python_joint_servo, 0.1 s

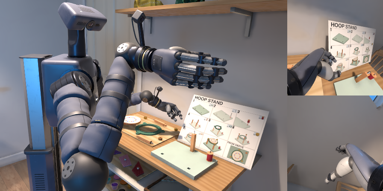R joints 33 66 15 142 14 -108 135, 428 -470 555, 99 -13 0, -13 -99 -7, 96, tips 15 -12 123, 21 106 124, 4 106 125, -13 107 122, -28 104 102. L joints 8 39 -15 120 19 -56 89, 563 219 149, 46 -62 -64, -81 -59 -1, 19, tips 15 -23 125, 16 -71 126, 6 -43 73, -10 -40 65, -22 -39 59. Torso joints 717. Base. Camera 227 -932 600, 11 96 -26, 99 -10 4
right.servo_j([0.576, 1.146, 0.255, 2.473, 0.250, -1.883, 2.360])
right.gripper.move(0.096)
right.move_thumb(0.015, -0.012, 0.123)
right.move_index(0.021, 0.106, 0.124)
right.move_middle(0.004, 0.106, 0.125)
right.move_ring(-0.013, 0.107, 0.122)
right.move_little(-0.028, 0.104, 0.102)
left.servo_j([0.142, 0.680, -0.268, 2.091, 0.337, -0.970, 1.548])
left.gripper.move(0.019)
left.move_thumb(0.015, -0.023, 0.125)
left.move_index(0.016, -0.071, 0.126)
left.move_middle(0.006, -0.043, 0.073)
left.move_ring(-0.010, -0.040, 0.065)
left.move_little(-0.022, -0.039, 0.059)
torso.move(0.717)
base.move(0.000, 0.000, 0.000)

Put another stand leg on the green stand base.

right.servo_j([0.576, 1.146, 0.256, 2.473, 0.250, -1.883, 2.360])
left.servo_j([0.089, 0.841, -0.197, 2.086, 0.488, -0.927, 1.496])
left.move_index(0.015, -0.072, 0.126)
left.move_middle(0.006, -0.043, 0.074)
left.move_ring(-0.010, -0.041, 0.067)
